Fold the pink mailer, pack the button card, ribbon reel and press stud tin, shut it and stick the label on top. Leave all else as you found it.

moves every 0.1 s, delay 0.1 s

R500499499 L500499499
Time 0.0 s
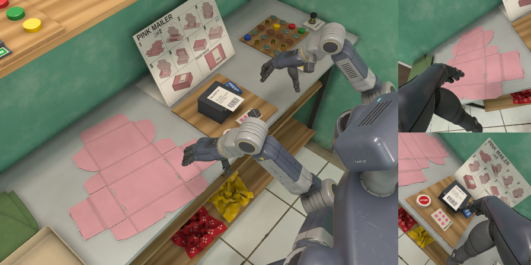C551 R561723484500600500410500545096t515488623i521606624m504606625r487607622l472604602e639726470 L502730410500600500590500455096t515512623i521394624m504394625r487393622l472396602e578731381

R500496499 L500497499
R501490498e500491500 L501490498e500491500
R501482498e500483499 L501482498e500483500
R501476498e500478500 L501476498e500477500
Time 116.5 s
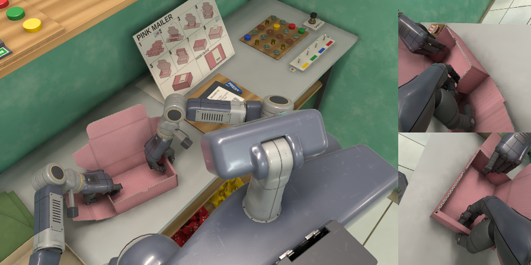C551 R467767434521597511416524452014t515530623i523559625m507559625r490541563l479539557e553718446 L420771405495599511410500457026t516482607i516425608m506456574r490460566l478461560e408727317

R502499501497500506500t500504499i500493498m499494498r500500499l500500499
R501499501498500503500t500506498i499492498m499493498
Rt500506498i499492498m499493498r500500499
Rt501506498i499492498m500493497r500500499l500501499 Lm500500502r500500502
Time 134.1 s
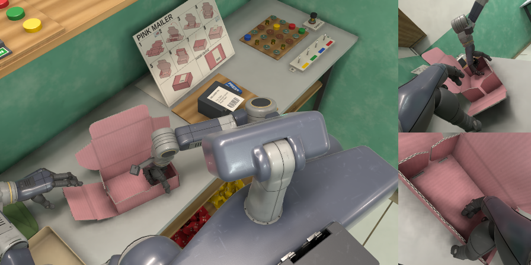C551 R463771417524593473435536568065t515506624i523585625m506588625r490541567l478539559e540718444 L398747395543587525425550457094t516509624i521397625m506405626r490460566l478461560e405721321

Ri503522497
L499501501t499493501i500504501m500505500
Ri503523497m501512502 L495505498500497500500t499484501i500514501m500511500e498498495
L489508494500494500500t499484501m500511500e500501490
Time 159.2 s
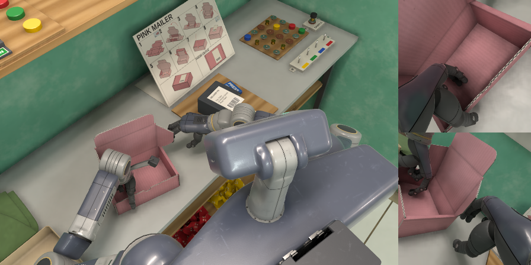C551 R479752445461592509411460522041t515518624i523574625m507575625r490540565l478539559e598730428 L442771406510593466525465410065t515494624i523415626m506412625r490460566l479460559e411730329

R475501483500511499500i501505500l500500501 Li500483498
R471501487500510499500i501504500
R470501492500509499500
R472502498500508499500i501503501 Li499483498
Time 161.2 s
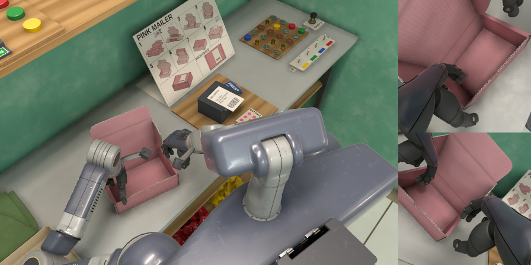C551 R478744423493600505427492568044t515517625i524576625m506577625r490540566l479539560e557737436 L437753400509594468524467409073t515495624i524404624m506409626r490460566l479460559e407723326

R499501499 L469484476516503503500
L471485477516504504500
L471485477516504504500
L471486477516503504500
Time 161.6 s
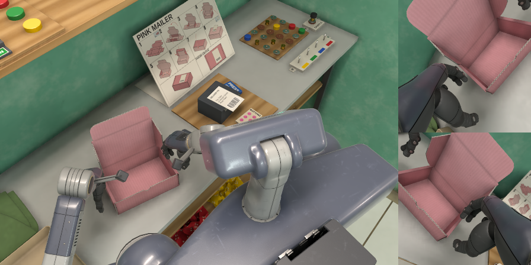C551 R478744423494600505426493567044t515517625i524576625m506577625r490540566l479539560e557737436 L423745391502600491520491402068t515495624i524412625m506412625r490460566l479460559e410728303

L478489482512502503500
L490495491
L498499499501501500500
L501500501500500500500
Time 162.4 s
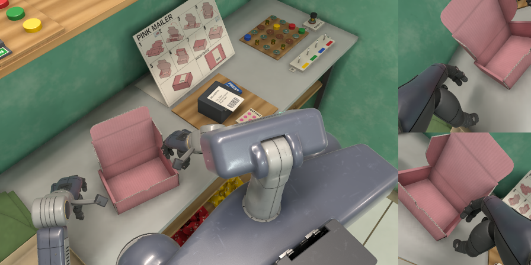C551 R478744423494600505426493567044t515517625i524576625m506577625r490540566l479539560e557737436 L413740384498600509517509402068t515495624i524412625m506412625r490460566l479460559e418734289

R502499499 L501500499
hold
L502500499
hold
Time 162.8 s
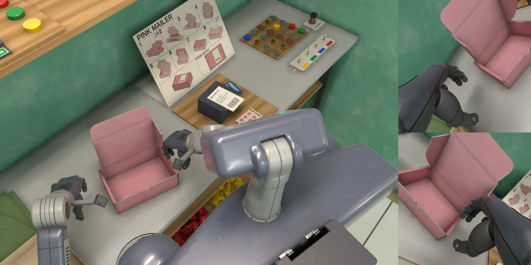C551 R478744423494600505426493567044t515517625i524576625m506577625r490540566l479539560e557737436 L413740384498600509517509402068t515495624i524412625m506412625r490460566l479460559e419734289

hold
B500499501
B501492506
B504479515
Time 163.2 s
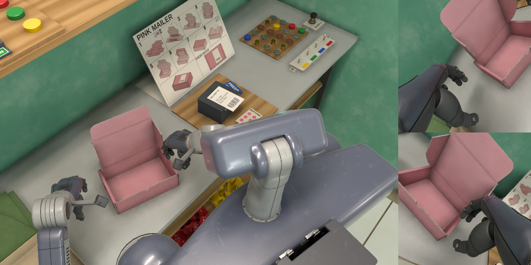C551 R478744423494600505426493567044t515517625i524576625m506577625r490540566l479539560e557737436 L413740384498600509517509402068t515495624i524412625m506412625r490460566l479460559e419734289

B507464525
B509452533
B510446537
B511445539
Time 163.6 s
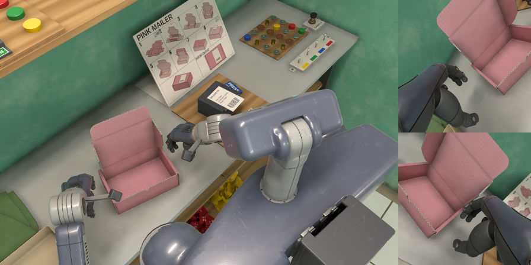C551 R482744431494600504421493561044t515517625i524576625m506577625r490540566l479539560e560737449 L421740387498600509525509404068t515495624i524412625m506412625r490460566l479460559e431734292

R499499498 B510448537
B509456531
B506468523
B503482513
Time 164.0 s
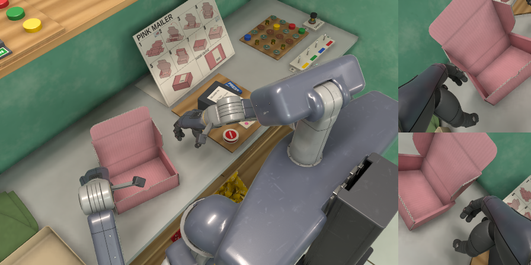C551 R487744443493600503415493552044t515517625i524576625m506577625r490540566l479539560e562737469 L431740392496600508535509407068t515495624i524412625m506412625r490460566l479460559e452734299

hold
hold
hold
hold
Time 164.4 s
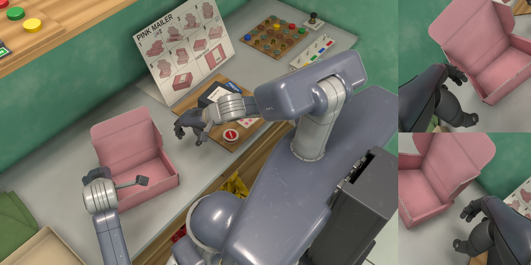C551 R487743443494600503414493551044t515517625i524576625m506577625r490540566l479539560e561737473 L432740392497600508537509407068t515495624i524412625m506412625r490460566l479460559e456734300

hold
hold
hold
hold
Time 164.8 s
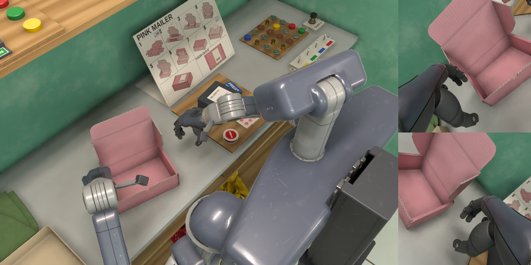C551 R487744444494600503414493551044t515517625i524576625m506577625r490540566l479539560e562737473 L432740393497600508536509407068t515495624i524412625m506412625r490460566l479460559e456734300

hold
R511500509503493500500t500492500i500507500m500507500 L487499492
R522501518506486500500t500484500i500516500m500516500 L473499485500502500500
R527502521507483500500t500477500i500523500m500523500 L470498485500506500500
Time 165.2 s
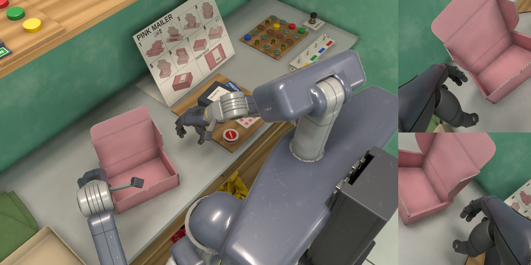C551 R490744446493600506411491544052t515514625i524580626m506580625r490540566l479539560e565737473 L427740390497600508536509407068t515495624i524412625m506412625r490460566l479460559e456734300

R527502521507483500500t500478498i500522499m500523500e555503496 L472498488500510500500
R525502521506483500500t500485498e554500492 L475499490500512500500
R525502521506483500500 L479500492500512500500
R526502521507484500500 L488499496500507501500
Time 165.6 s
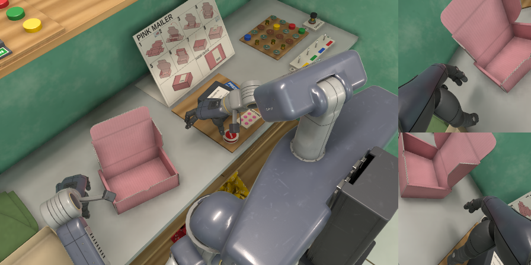C551 R501745456490599514402488518096t515489623i524605624m506606625r490540566l479539560e589739471 L415740385499600508521509403068t515495624i524412625m506412625r490460566l479460559e455731299

R526502521507484500500
R526501521507483500500 L501499499500500500500
R526502521507483500500
R526502522507483500500 L501500500
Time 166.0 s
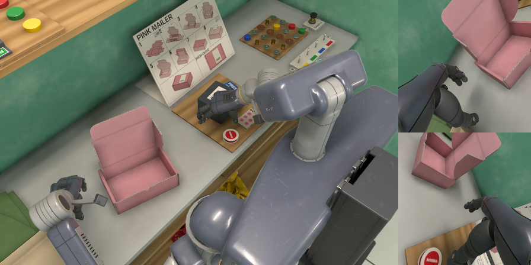C551 R512745466485597522401487491096t515488623i524605624m506606625r490540566l479539560e609738463 L413740384499600509517509402068t515495624i524412625m506412625r490460566l479460559e454730299

R525502522507483500500
R525502521507483500500
R526502521508483499500
R526502521508483499500e514492493
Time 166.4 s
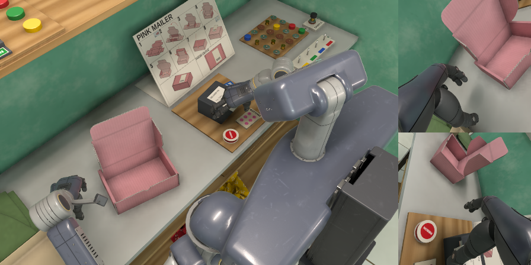C551 R522746476479594527407489465096t515487623i524605624m506606625r490540566l479539560e621736455 L413740384499600509517509402068t515495624i524412625m506412625r490460566l479460559e454730299

R525502521507483500500e511492495
R525502521507483500500
R526502521507483500500
R526502521507483499500
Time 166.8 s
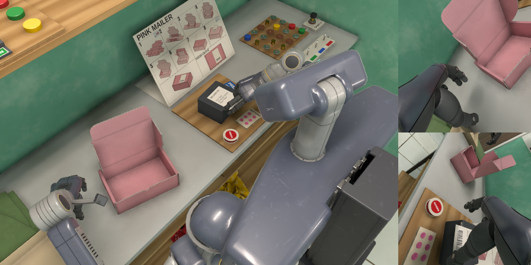C551 R533747485471591531419495442096t515487623i524605624m506606625r490540566l479539560e626733452 L413740384499600509517509402068t515495624i524412625m506412625r490460566l479460559e454730299

R523502520507485499500
R514501512504491500500
hold
hold
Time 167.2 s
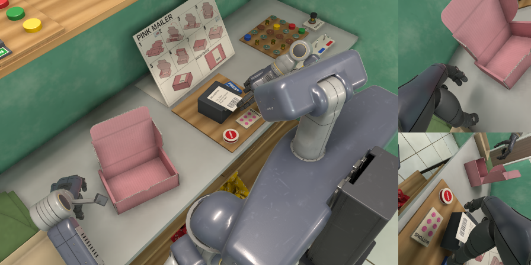C551 R541748493466588532431499428096t515487623i524605624m506606625r490540566l479539560e627731453 L413740384499600509517509402068t515495624i524412625m506412625r490460566l479460559e454730299

hold
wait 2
L500499499
hold
hold
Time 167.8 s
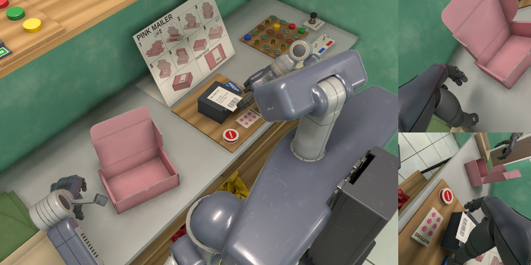C551 R541748492466588532431500428096t515487623i524605624m506606625r490540566l479539560e627731453 L413740384499600509518509402068t515495624i524412625m506412625r490460566l479460559e454730299

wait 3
Ri498500500m499487500
Ri495500499m498461491
Ri493500499m499443468
Ri494500499m501453454
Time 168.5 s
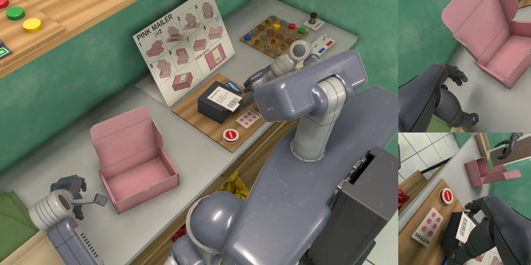C551 R541748492466588532430500428089t515488623i520604625m505579621r490540566l479539560e627731453 L413740384499600509517509402068t515495624i524412625m506412625r490460566l479460559e453730299

Rm502477460
hold
Rm500499492
hold
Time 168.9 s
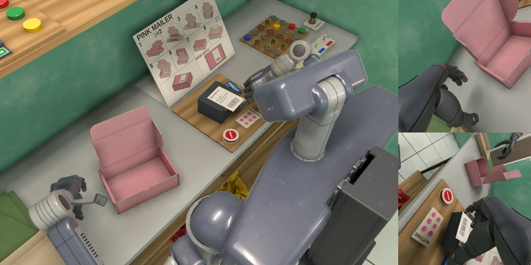C551 R541748492466588532430500428070t515487623i516601625m506544576r490540566l479539560e627731453 L413740384499600509517509402068t515495624i524412625m506412625r490460566l479460559e453730299

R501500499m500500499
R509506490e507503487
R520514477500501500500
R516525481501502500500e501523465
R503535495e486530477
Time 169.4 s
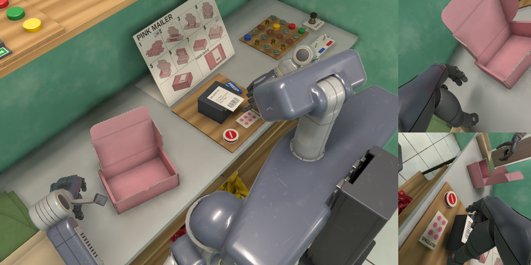C551 R545751488467588533430500429070t515487623i516601625m506544574r490540566l479539560e630734445 L413740384499600509517509402068t515495624i524412625m506412625r490460566l479460559e453730299

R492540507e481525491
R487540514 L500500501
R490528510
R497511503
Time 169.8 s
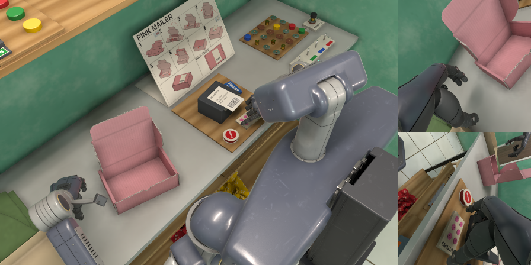C551 R543768490467588533429500429070t515487623i516601625m506544574r490540566l479539560e623744440 L413740384499600509518509402068t515495624i524412625m506412625r490460566l479460559e453730299

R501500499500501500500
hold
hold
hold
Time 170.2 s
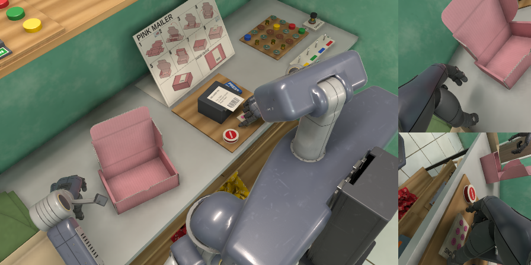C551 R542771490467588533429500430070t515487623i516601625m506544574r490540566l479539560e622745439 L413740384499600509517509402068t515495624i524412625m506412625r490460566l479460559e453730299

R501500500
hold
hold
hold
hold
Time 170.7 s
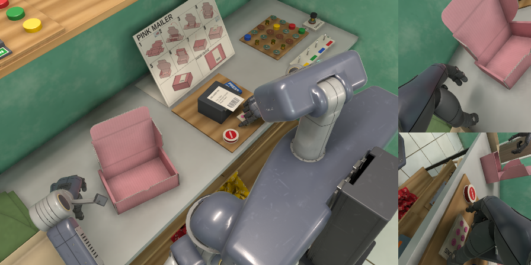C551 R542771490467588534429500430070t515487623i516601625m506544574r490540566l479539560e622745439 L413740384499600509517509402068t515495624i524412625m506412625r490460566l479460559e453730299

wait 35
R503499505499503501500
R504499510499506502500
R502504508499505501500
R499508505500502500500
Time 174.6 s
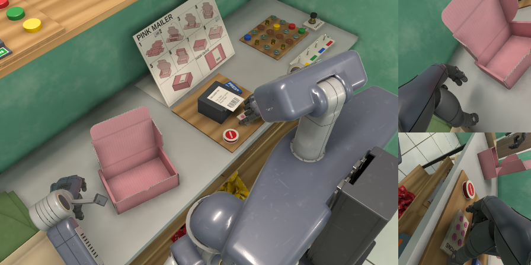C551 R543771493468588534425498434070t515487623i516601625m506544574r490540566l479539560e622745439 L413740384499600509517509402068t515495624i524412625m506412625r490460566l479460559e453730299

R498506502
hold
hold
hold
hold
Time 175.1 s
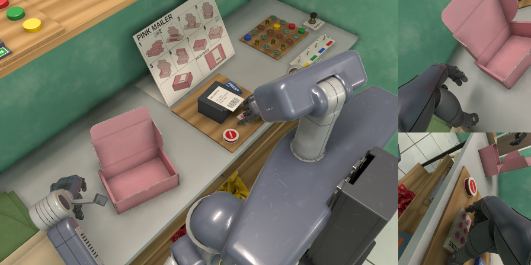C551 R542773494468588535425498434070t515487623i516601625m506544574r490540566l479539560e621746439 L413740384499600509517509402068t515495624i524412625m506412625r490460566l479460559e453730299

Rt500510501i499496500
hold
R501499499t500509501
Rt501507502r500500499
Rt501512503i501493502m500500497r500500497l500500498
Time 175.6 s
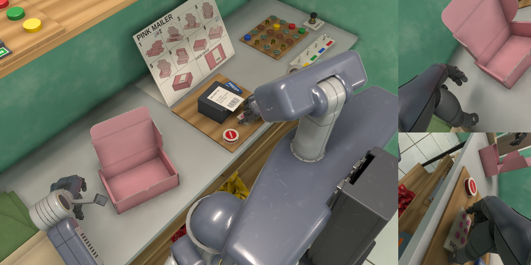C551 R542773494468588535425498434062t515494623i515597626m506544574r490540566l479539560e621746439 L413740384499600509517509402068t515495624i524412625m506412625r490460566l479460559e453730299

Rt501520503i501486502
Ri501486502m500500497r500500497l501500497
Ri500485502m500500497r500500497
Rm500500497r500500497l501501497
Rm500500497r500500497
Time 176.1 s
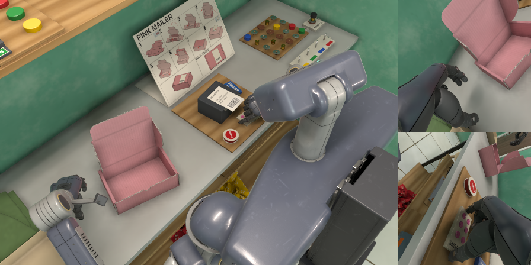C551 R542773494468588535424499434059t515495625i515596626m506544570r490540562l479539556e621746439 L413740384499600509517509402068t515495624i524412625m506412625r490460566l479460559e453730299

Rm500500497r500500497l500500498
Rm500500497l500500498
R501498499m500500497r500501497l500500498
R503493497
R506484494m500501498l500501498
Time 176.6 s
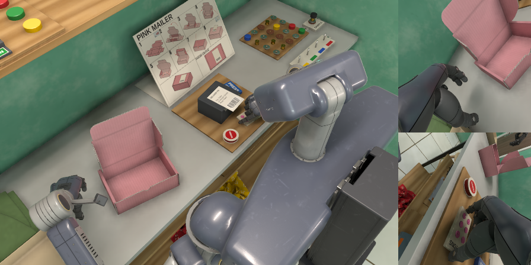C551 R542772494468588535425499434059t515496625i515597626m506544565r491541558l479540553e621746439 L413740384499600509517509402068t515495624i524412625m506412625r490460566l479460559e453730299

R511471488
R512458486m500501498r499501499e504496500
R507451491
R496452491
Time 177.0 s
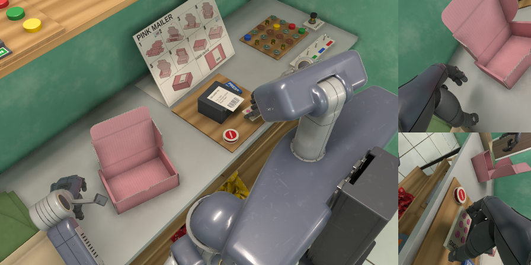C551 R546758489468588535424498435060t515496625i515597626m506545563r490542557l479541551e624744438 L413740384499600509517509402068t515495624i524412625m506412625r490460566l479460559e453730299

R481463480500501500500t500517502r500502499l500501500
R470477469500503500500e497495514
R465489462500503500500e493501510
R464496460500502500500e488504510
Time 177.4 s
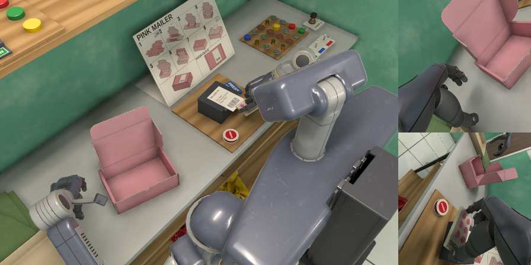C551 R537744479470588536423499437060t515496625i515597626m506545562r490543556l478542551e624740446 L413740384499600509518509402068t515495624i524412625m506412625r490460566l479460559e453730299

R463498460500503501500e484505514
R463498460500503501500e480503520
R464498460500502500500
R464499460500503500500
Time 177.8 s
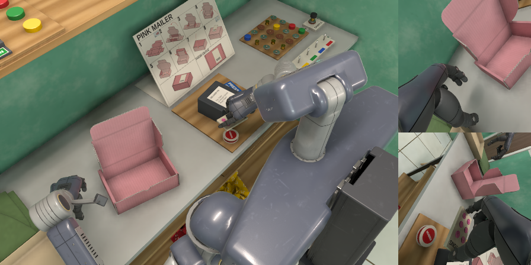C551 R521743462471588537420499440060t515496625i515597626m506545562r490543556l478542551e617741453 L413740384499600509517509402068t515495624i524412625m506412625r490460566l479460559e453730299

R463499460
R463498460500503501500
R464498460500503500500
R464498460500503500500
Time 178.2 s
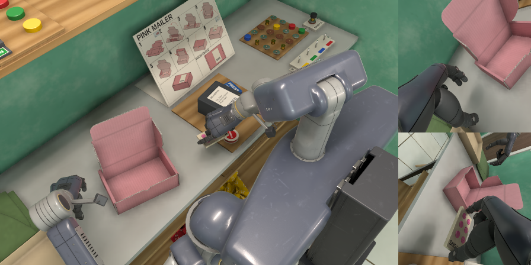C551 R504743444473588539418500443060t515496625i515597626m506545562r490543556l478542551e598740468 L413740384499600509517509402068t515495624i524412625m506412625r490460566l479460559e453730299

R462499461500503501500
R460501463500503501500
R458502466500502500500e434489496
R456503468500502500500e441489492
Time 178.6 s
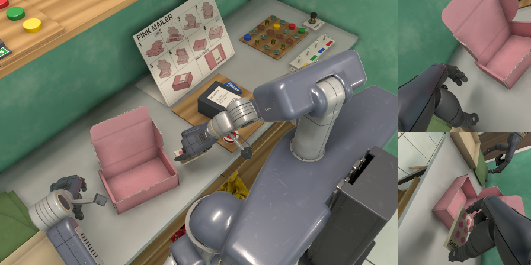C551 R486743428476588540415500447060t515496625i515597626m506545562r490543556l478542551e565737474 L413740384499600509517509402068t515495624i524412625m506412625r490460566l479460559e453730299

R455505471500503501500e447490485
R453505475500503501500e454490482
R451504479500502501500i501484502e460489482
R450504483500501501500e464488481
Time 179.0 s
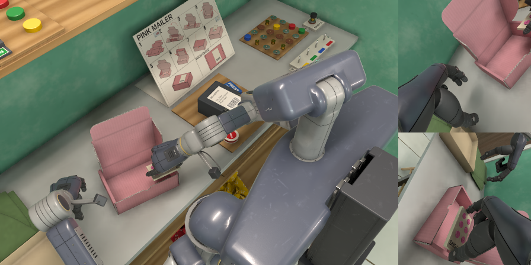C551 R465745415478588541413501451060t515496625i515597626m506545562r490543556l478542551e541731467 L413740384499600509517509402068t515495624i524412625m506412625r490460566l479460559e454730299

R449503488500501500500e468487481
R457501493500501501500e475488484
R478500497
R495500500499500501500
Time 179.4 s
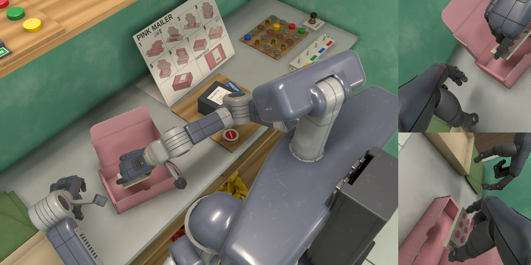C551 R445746410479588542412501453060t515496625i516596626m506545562r490543556l478542551e526726459 L413740384499600509518509402068t515495624i524412625m506412625r490460566l479460559e454730299

R502499502
hold
hold
hold
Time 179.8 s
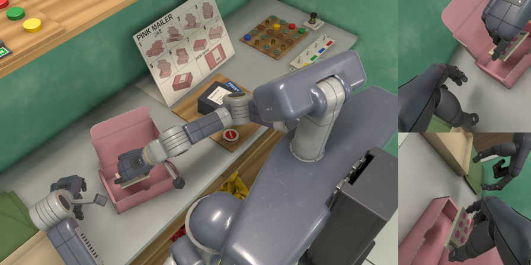C551 R445746411478588541412500453060t515496625i516596626m506545562r490543556l478542551e526726459 L413740384499600509517509402068t515495624i524412625m506412625r490460566l479460559e453730299

R501500501
hold
hold
hold
R498515506
